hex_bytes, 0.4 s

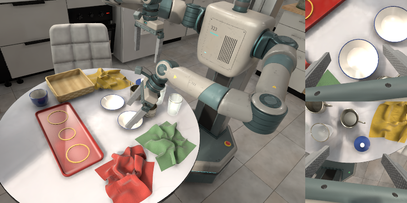R 22 471 903, 0 100 0, -69 0 72, 128. L -32 618 639, -50 87 -3, -7 0 100, 128. Camera 1409, 7 64 76, 99 -11 0

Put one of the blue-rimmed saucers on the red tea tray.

80080080080080080000074D80E91C800800800000
